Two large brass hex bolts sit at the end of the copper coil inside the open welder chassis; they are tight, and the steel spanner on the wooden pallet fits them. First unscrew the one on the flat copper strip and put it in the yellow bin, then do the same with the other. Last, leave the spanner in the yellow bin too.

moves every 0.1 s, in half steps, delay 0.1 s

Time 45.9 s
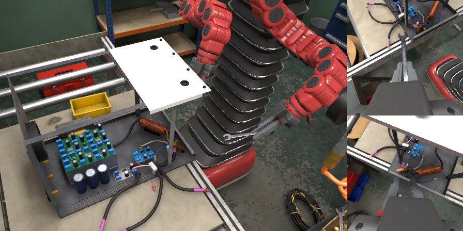C545 R523667434471587461424504565024e528622506 L573672402441581496494500600009e621622453

R528460490515504500500
R514480498
hold
hold
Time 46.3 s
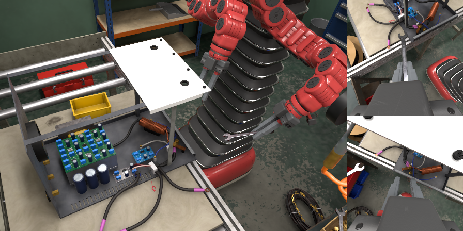C545 R529659431471590468425499566024e535614496 L573673402441581497494500600009e621622453

R501496502
hold
R501502502 L501502502
R501514502e498516501 L501512502e499514496
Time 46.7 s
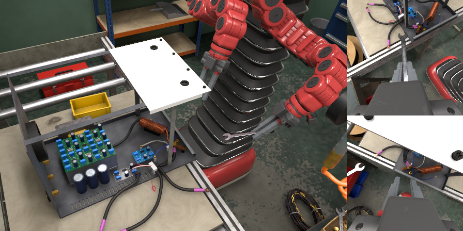C545 R529659431471590468425499566024e535614496 L573672402441581497494500600009e621622453

R501526502e498530501 L501526502e499528498
R501540504e499542498 L501540504e501542498
R501550502e500550500 L501550502e498550499
R501558502e501556502 L501556502e496556499
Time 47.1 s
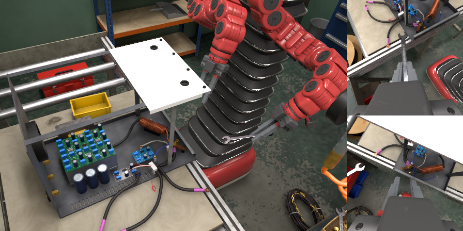C545 R529664431471590468425499566024e535621496 L573678402441581497494500600009e621629453

R501558502e501556502 L501556502e496556499
R501552504e501554502 L501552504e498552499
R501546504e500550500 L501546504e499548498
R501544504e500548500 L501544504e499548498
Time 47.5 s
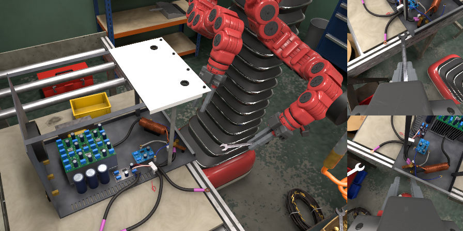C545 R529674431471590468425499566024e535628496 L573688402441581497494500600009e621636453

R501544502e499548498 L501542502e499548498
R501546502e500550500 L501546502e499550498
R501548502e500550500 L501548502e499552498
R501550502e500552500 L501550502e498552499
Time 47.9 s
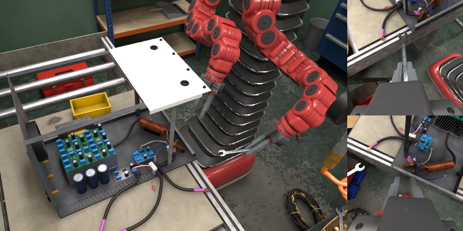C545 R529682431471590468425499566024e535637496 L573696402441581497494500600009e621645453

R501548504e500550500 L501548502e498552499
R501544504e500548500 L501544502e499548498
R501544502e500548500 L501542504e499548498
R501546502e500548500 L501544504e499548498
